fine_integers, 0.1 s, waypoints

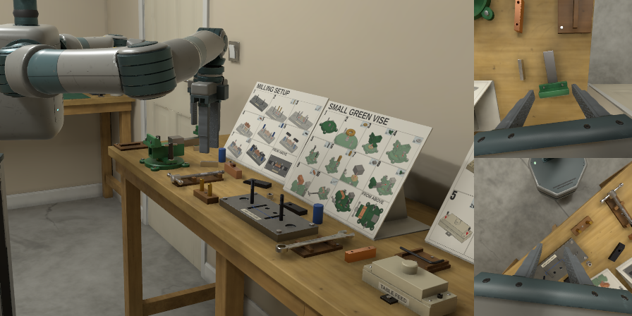R 524 -256 188, 0 0 -100, 50 87 0, 52. L 594 541 81, 0 -1 -100, -46 89 -1, 90. Base. Camera 343 -1667 535, 17 95 -26, 98 -17 2
52435,-25631,18792,-8147,-30315,12,5163,59415,54135,8101,-7491,30509,-84,9036,0,0,0

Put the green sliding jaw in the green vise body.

52428,-25708,18787,-8236,-30287,28,5163,59415,54135,4501,-7556,30500,-69,9036,32,44,1
